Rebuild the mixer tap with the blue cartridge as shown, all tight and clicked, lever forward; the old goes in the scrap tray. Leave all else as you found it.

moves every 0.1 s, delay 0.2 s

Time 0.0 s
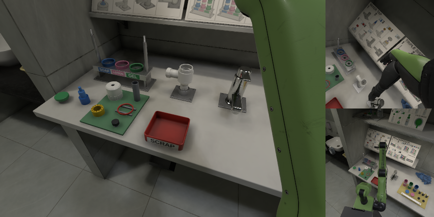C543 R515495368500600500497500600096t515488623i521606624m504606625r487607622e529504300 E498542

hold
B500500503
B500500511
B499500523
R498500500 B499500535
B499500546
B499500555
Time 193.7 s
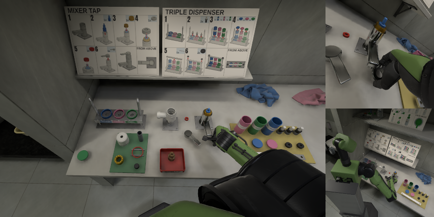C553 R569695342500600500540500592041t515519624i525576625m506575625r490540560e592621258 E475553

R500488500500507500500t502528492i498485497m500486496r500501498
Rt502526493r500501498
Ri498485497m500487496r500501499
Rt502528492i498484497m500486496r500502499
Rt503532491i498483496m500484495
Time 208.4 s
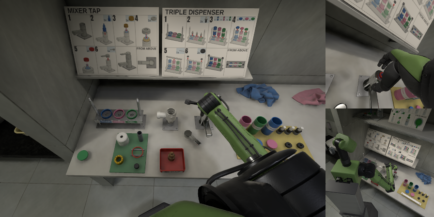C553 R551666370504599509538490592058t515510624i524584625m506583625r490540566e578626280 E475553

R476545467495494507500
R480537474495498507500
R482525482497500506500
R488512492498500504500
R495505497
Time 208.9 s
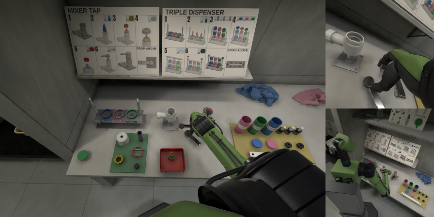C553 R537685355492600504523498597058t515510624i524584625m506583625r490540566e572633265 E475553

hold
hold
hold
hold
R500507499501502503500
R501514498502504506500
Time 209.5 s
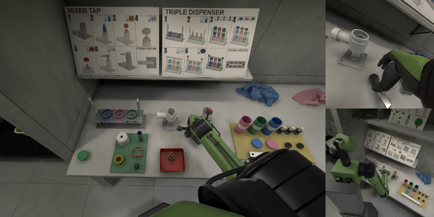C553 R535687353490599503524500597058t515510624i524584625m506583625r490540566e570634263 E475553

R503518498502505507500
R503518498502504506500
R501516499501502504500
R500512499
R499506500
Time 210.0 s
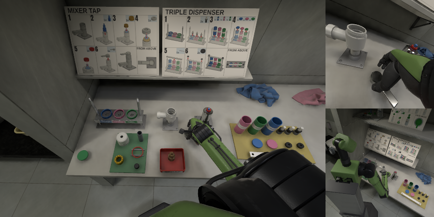C553 R535694353481598506529499596058t515510624i524584625m506583625r490540566e570634260 E475553

R500502500
hold
hold
Rt500510500i500492500m500492500
Rt500513500i500488500m500488500
Rt500512500i500488500m500488500
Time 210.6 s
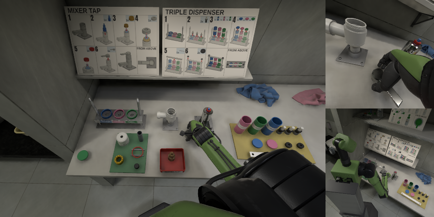C553 R535697353480598506530500596058t515510624i524584625m506583625r490540566e569635260 E475553

Rt500504500i499498500m500498500
Rt501518495i499492498m500493497r500500498
Rt503536487i498483495m500485494r500500497
Rt505544480i498476492m500479491
Rt505542481r500500497
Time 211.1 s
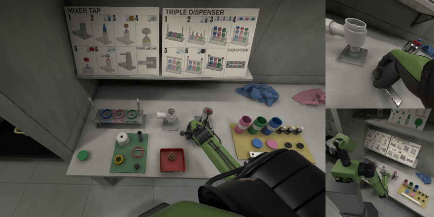C553 R535697353480598506530500596036t515522624i524573625m506573625r490540566e570635260 E475553

R499498500t506543480i496474492m499476491r500500497
R499494500t506541481i496476492
R500489500500501500500t506538484i496478494m499479492r500500497
R500486500500502500500t506534487i497481495m500482494
R500484500500502500500t505529490i497484496m500485495r500501497
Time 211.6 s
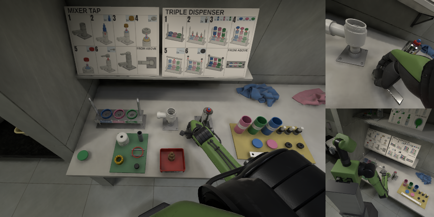C553 R535696353480598507530500595033t514524624i525572625m506572625r490540561e570635260 E475553

R500484500500502500500t503525492i498486497m499487496
R500487500500502500500t502522494i498487498m499489497r500501498
R499493500t502520494i498487497r500501499
Rr500501499
Rt502521494r500501499
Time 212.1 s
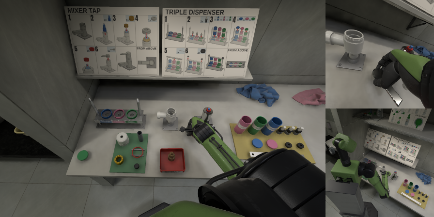C553 R535689353480598507533500594034t516524624i524573625m505572625r490541557e572633260 E475553

Rt502526492i498486496m500487495r500501499
R500494500499502500500t503532489i498483495m500485494
R500483499497507501500t503534488i498482495m500484494
R502467501498511501500t503535488i498481495m500484494
R505452505499513500500
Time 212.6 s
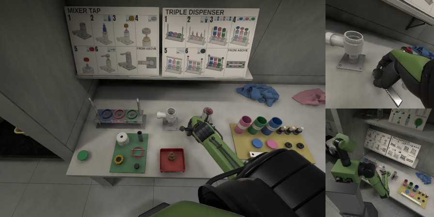C553 R535687353480598507534500594034t516523624i524572625m505571625r490543556e572633261 E475553

R511445512501515498500t504534488i497482495
R520445520503516497500t504532489i497483496m500485495
R531456528503519496500t503530490i498484496m500486495
R543472533501523495500t503528491i498485496
R546489532499526497500t503527492m501487496
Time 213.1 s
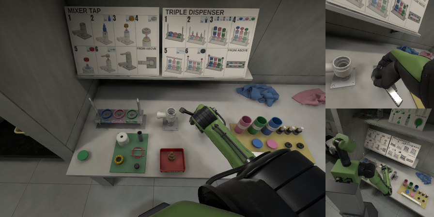C553 R540664357483598512556499583033t515523624i524572625m505571625r490543556e577629270 E475553

R539502527498527500500i498486497m501488496
R526510518498521502500t504538485i498480494m500482493
R512513508498510502500t505543481i497477493m499479491
R504511501t505544481i497476492m499478491
R502505499
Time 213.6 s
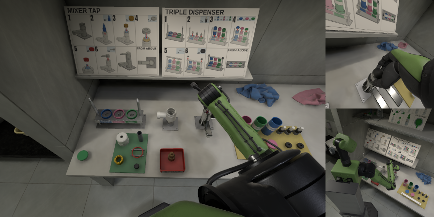C553 R559660371492598516585499552033t515523624i524572625m506571625r490543556e577624285 E475553

Rt505543481
Rt505542482i496477493m500479492
Rt505540484i496479494m500480493
R499502501t506546479i496475492m500477490
R498507501500498500500t507547478
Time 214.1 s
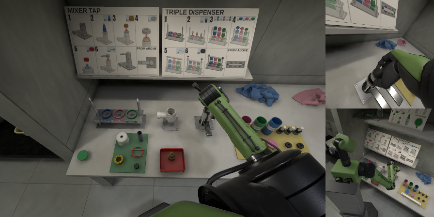C553 R560663372491598515586500551033t514523624i525571625m506571625r490543556e576625286 E475553

R498508501500497500500t507546479
R499505500500498500500t506544480i495476492m498478490
Rt507543481i495477493m498478491
R500502500
Rt506542482i497477493m500480492
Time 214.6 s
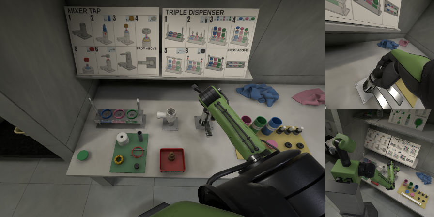C553 R560665373491598515585500553033t514523624i525570625m506570625r490543556e576625285 E475553

R500502500500499500500
R500507500500497500500
R500511500500496500500
R500515501499496500500
R500516501499497500500
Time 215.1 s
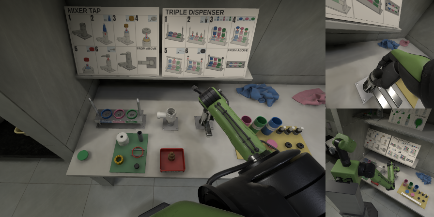C553 R560666373491598515584500555033t516523624i523571626m505570625r490543556e576625285 E475553

hold
Rt505543481m501480492
hold
hold
R499504502499502501500
R499499502499503501500
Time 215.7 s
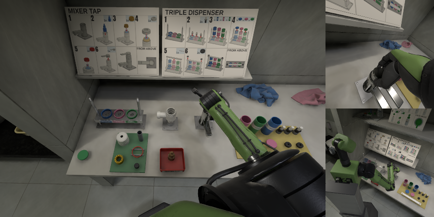C553 R560668373490598515581499558032t516523624i523571626m505569624r490543556e577626285 E475553

R499496502499503500500
R498494501500503500500
hold
R498495501t506542482i498478493m500481492
R499495501t506541484m500481493
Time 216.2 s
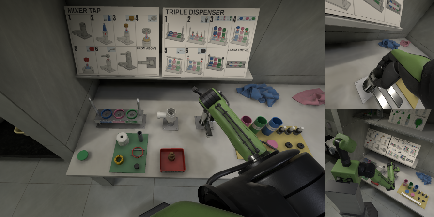C553 R560667372491599514584500554033t514523624i523571626m505570625r490543556e577625284 E475553

Rt506540484i498479494m500482493
Rt506539485i497481494
R498498501t505538486m500484494
R498500501500499500500t504529491i498486496m500488496
Rt501510498i500495499m500496499
R498499501500499500500t500499500i501501500m500501500
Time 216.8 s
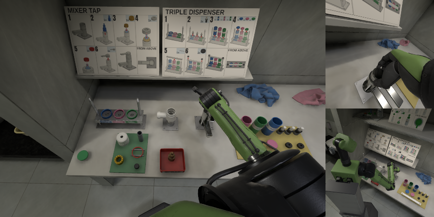C553 R560667372491599514584500554033t515522625i524570626m506569625r490543556e577625284 E475553

Rt500498500i500502500m500502500
Rt500498500i500503500m500503500
Rt500497500i500504500m500504500
Rt500489499i499510500m500512500r500498504
Rt500488499i499512500m500516500r500499505
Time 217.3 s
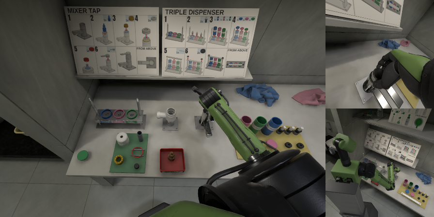C553 R560667372491599514583500555039t515519625i525573626m506572625r490543556e576625284 E475553

Rt501492500i499509500m501510500r500500507
Rm501503500r500499506
Rr500499505
Rt500501500m500499500r500499503
hold
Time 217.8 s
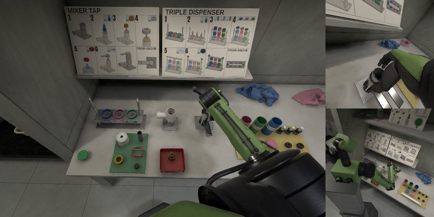C553 R560667372491599514583500555064t515507624i524586626m506586625r490541564e576626284 E475553

hold
R500490500500504500500
R499480500500506500500
R498475501500503498500
R498477500498497496500
R497478498496486492500
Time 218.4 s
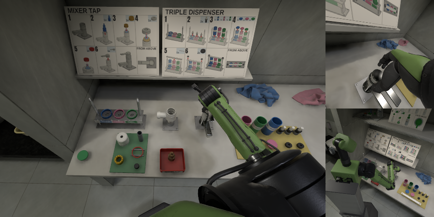C553 R560663372491599515586500551063t515508624i524586626m506586625r490541566e576625286 E475553

R494479495495477488500
R491481491493472486500
R488484487492472486500
R487487483492472486500
R486490481493472486500
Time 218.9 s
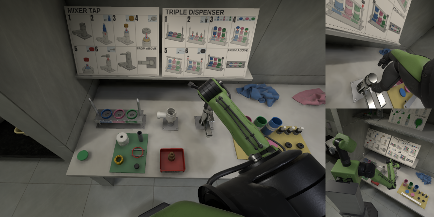C553 R558652370504600507568492573063t515508624i524586626m506586625r490541566e578623287 E475553

R485493479493471486500
R485496478493471486500
R485498477494471486500i500499500
R484499478495471487500
R485500479496472487500
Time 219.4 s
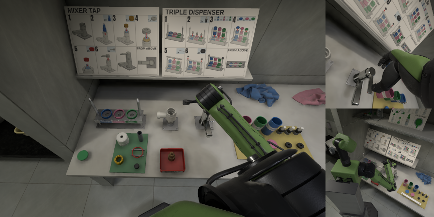C553 R552647360528596502520492598063t515508624i524586626m506586625r490541566e581624282 E475553

R486501481497473488500
R489501486499478491500
R492501490500484494500
R496501495500492497500
R498501498500497499500
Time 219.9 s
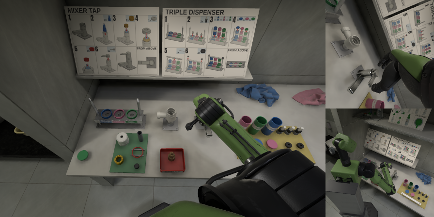C553 R546646351545588515471499596062t515508624i524585626m506586625r490541566e583625273 E475553

hold
hold
hold
hold
hold
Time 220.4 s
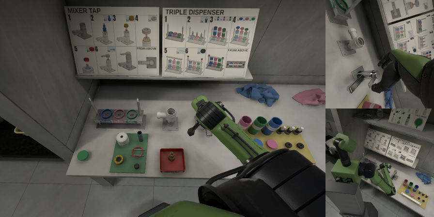C553 R545646349546587519463500593062t515508624i524585626m506586625r490541566e584625271 E475553

hold
hold
hold
hold
hold
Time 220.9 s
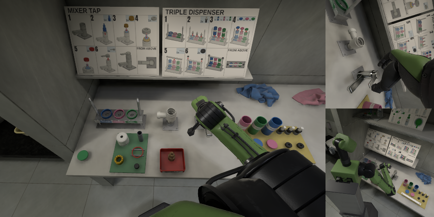C553 R545646349546587518464500593062t515508624i524585626m506586625r490541566e584625271 E475553

done
